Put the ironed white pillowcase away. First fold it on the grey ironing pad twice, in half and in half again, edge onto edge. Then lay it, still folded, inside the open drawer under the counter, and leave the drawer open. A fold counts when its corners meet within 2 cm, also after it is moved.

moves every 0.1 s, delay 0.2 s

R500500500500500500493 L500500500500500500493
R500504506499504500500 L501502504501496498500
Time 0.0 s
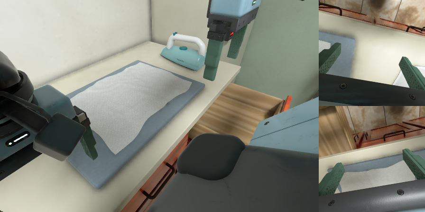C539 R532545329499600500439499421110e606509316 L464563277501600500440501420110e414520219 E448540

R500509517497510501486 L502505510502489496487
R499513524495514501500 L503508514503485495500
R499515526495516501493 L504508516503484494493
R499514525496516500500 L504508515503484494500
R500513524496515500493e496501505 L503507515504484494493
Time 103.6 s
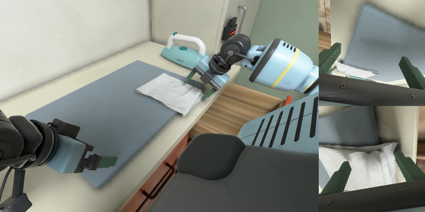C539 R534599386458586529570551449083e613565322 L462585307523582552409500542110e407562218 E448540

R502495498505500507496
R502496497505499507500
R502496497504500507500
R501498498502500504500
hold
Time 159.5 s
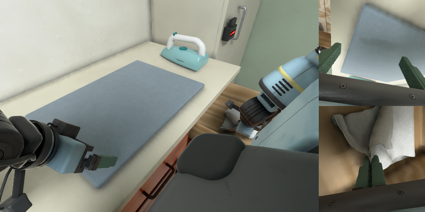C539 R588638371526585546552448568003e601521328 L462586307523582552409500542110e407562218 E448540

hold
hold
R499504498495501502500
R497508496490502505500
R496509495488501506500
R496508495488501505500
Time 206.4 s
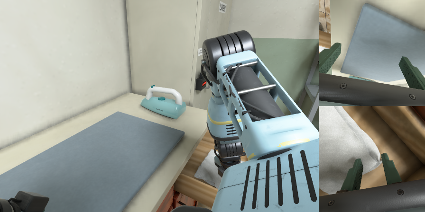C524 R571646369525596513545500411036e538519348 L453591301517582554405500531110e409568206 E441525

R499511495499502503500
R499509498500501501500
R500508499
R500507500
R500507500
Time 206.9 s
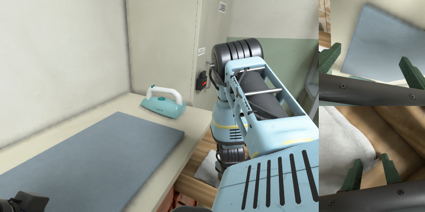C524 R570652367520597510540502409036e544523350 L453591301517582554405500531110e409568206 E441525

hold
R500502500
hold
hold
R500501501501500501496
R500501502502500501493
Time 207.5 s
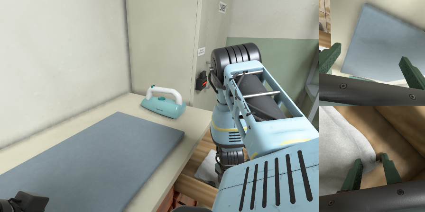C524 R570654367520597511540502409036e544525351 L453591301517582554405500531110e409568206 E441525

R500501501502500501500
R499501501502500501494e503500500
R499501502502500501500e501500500
R499501502501500501497e498502501
R499501503e498501501
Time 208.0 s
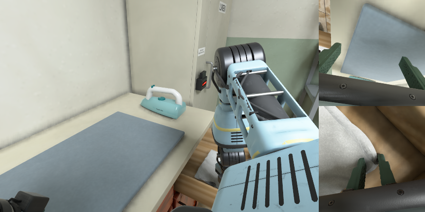C524 R570654367518597514540506409023e546525351 L453591301517582554405500531110e409568206 E441525

R499501502500500500496e500500500
R499501502
R499500502500500500495
R499500503
hold
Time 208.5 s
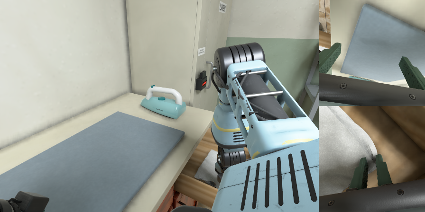C524 R570654368517597515540507409016e546525351 L453591301517582554405500531110e409568206 E441525

hold
R500501501
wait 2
R499501501499500499497
R499501502498500499490
R499500503497500499497
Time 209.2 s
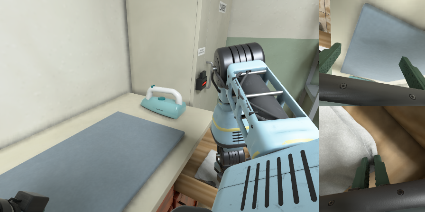C524 R569654369517597515540507409011e546525351 L453591301517582554405500531110e409568206 E441525

R499500503
R499501502498500499495
hold
hold
hold
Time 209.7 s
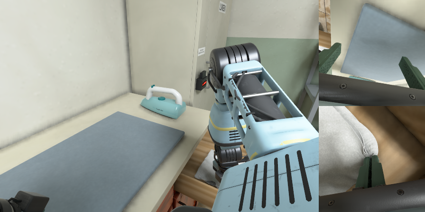C524 R569654370519598511540503409002e543525351 L453591301517582554405500531110e409568206 E441525

R500499500
R500497500500500500510
R500497500500500500509
R500498499499500500519
hold
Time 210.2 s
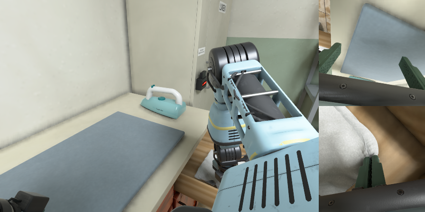C524 R569653370519598511540503408010e543525351 L453591301517582554405500531110e409568206 E441525

R501499501
hold
R500500500
hold
hold
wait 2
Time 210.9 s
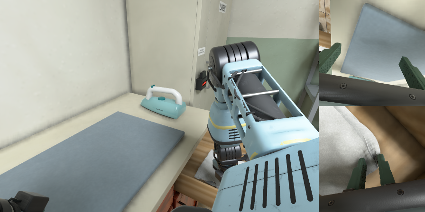C524 R569652370519598510540502408022e543524351 L453591301517582554405500531110e409568206 E441525

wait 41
R500499500500500500511
R500495499
R501490499500500500517
R501488498
R501488499501500500511
R501488499
R500489499
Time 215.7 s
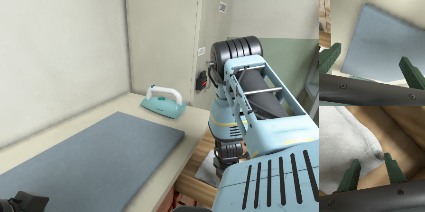C524 R569649370519598510540502408045e543521349 L453591301517582554405500531110e409568206 E441525

R500493499
hold
hold
hold
R501504499501497498487
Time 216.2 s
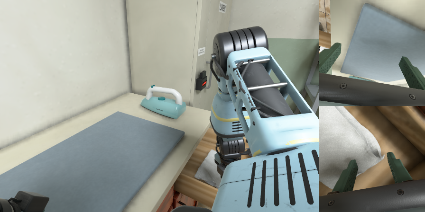C524 R569645369519598511540503408056e543517347 L453591301517582554405500531110e409568206 E441525

R503508498503495497473
R503510497505494496500
R503510498505494497500
R502509498503496498500
R500508499
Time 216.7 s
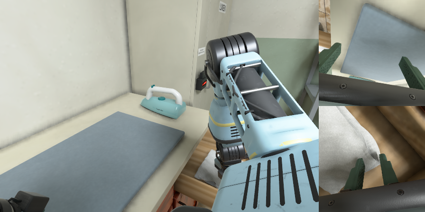C524 R570648369522596517547505412029e540520349 L453591301517582554405500531110e409568206 E441525

R500508500
R500508500
R500508500
R500507500
R500504500
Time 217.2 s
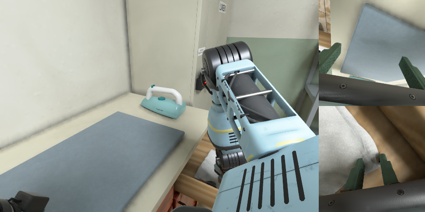C524 R571652368523595520549506413029e539525351 L453591301517582554405500531110e409568206 E441525

hold
R500501500
hold
R500501500500500500495
R499501501
R499501502500500500490
R499501502501500501490
R499501502
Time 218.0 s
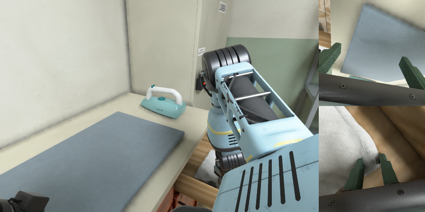C524 R571654368523595520549506413029e539526352 L453591301517582554405500531110e409568206 E441525

R499501502
R499501503501500500500
R499501502501500500494
R499501502501500501500
hold
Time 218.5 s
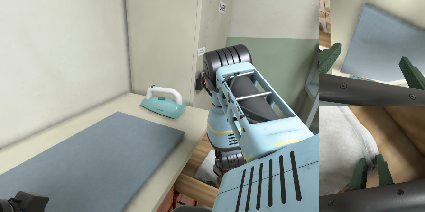C524 R570654369522595521549508413019e540526352 L453591301517582554405500531110e409568206 E441525

hold
R499501501500500500497
R499501502500500500492
R499501502500500500497
R499501503
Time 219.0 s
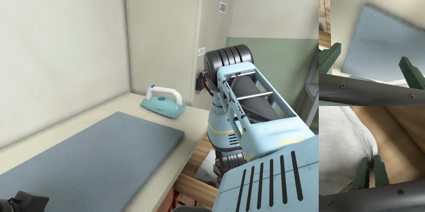C524 R570654370521595522549509413010e540526352 L453591301517582554405500531110e409568206 E441525

R499501503
R499501502500500500495
R499501501499500499500
R499501501498500499500
R499501501498500499500
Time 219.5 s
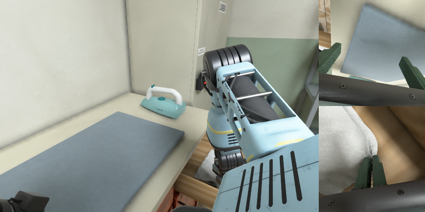C524 R569654371522595522549509413003e540526352 L453591301517582554405500531110e409568206 E441525

hold
R500501500499500500500
hold
hold
R500500500499500499510
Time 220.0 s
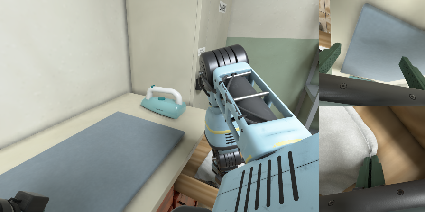C524 R569653371523595520549507413002e538526352 L453591301517582554405500531110e409568206 E441525

R500499500498500499516
R500498501
R500496501499500499512
R500493499498500499500
R500491498498500499513
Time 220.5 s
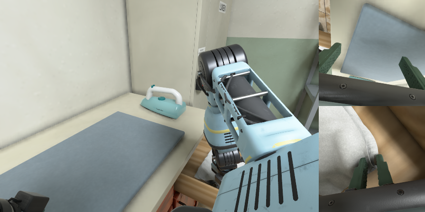C524 R569653371524595518549504413018e537526351 L453591301517582554405500531110e409568206 E441525

R500488498
R499487498499500499513
R499487497
R500488498499500499500
R500492499499500500500
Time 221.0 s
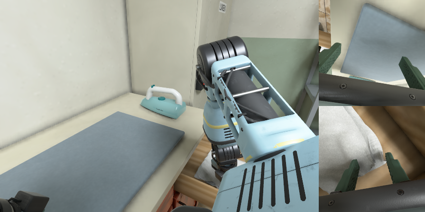C524 R569648370525595516549501413056e535522349 L453591301517582554405500531110e409568206 E441525

hold
hold
hold
R497501501496495503500
R494502502493490507504
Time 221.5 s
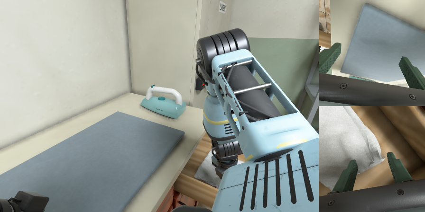C524 R569644370526596515549500413056e535518348 L453591301517582554405500531110e409568206 E441525

R493503502492489509500
R494503501491489509500
R493502501491489509500
R493502501491489509503
R493502501491489509500
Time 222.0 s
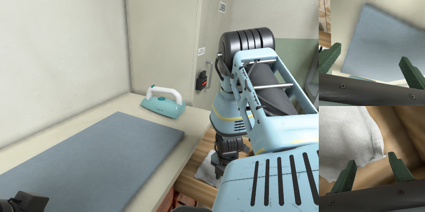C524 R566646370512599506562497422060e549517347 L453591301517582554405500531110e408568206 E441525

R494502501492489509500
R494502501492489508500
R493501501491489508504e527513498
R493501501491489509500e526514498
R494502500492490509500
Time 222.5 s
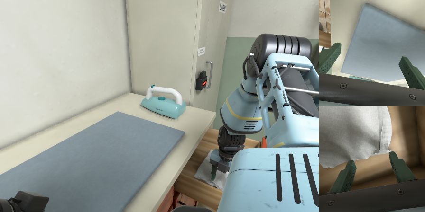C524 R562647371496600491578497437063e565520346 L453591301517582554405500531110e409568206 E441525

R497501500495494505500
hold
hold
hold
R500505500500497500497
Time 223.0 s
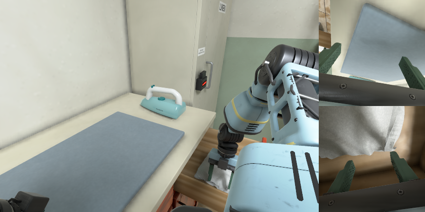C524 R559647371487597479586500449067e574526346 L453592301517582554405500531110e409568206 E441525

R501509500500494499493
R501511500499493499500
R501510501499494499500
R500509500500496499500
R500507500500497499500
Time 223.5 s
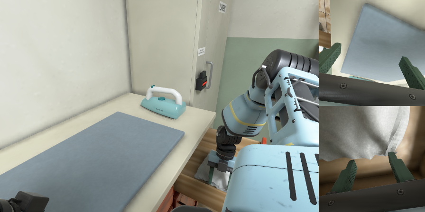C524 R560651371490597477590499456060e573529347 L453591301517582554405500531110e409568206 E441525

R500506500
R500506500
hold
hold
hold
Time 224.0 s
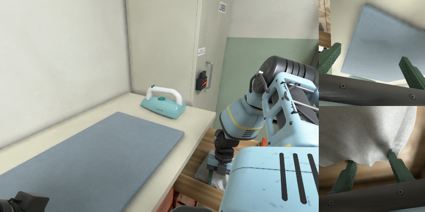C524 R560654371492597476591498459060e573533349 L453591301517582554405500531110e409568206 E441525

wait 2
R500501500
R500502500500500499500
hold
R501501500500500500504
hold
R501501499
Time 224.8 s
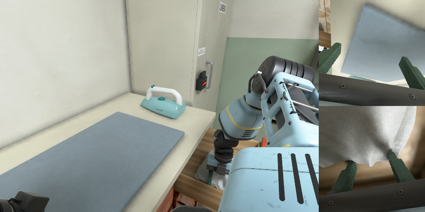C524 R560654371493597476591496459061e573533349 L453591301517582554405500531110e409568206 E441525

R501501499500501500500
R501501499500501500504
R502501499
hold
hold
